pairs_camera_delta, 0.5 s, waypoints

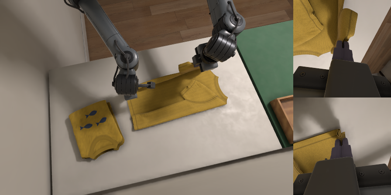R -75 -35 780, -5 4 100, -25 -97 2, 4. L 214 -144 736, -4 4 100, -25 -97 2, 3. Base. Camera 764, -3 -33 -94

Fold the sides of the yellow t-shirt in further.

R: position x=+5 y=+17 z=-5 rotation rx=+6.5 ry=-1.5 rz=+0.3 grip=-1 | L: position x=+14 y=+52 z=-11 rotation rx=+6.1 ry=-1.3 rz=+0.3 grip=+2 | base forward=+0 left=+0 turn_left=+0.0
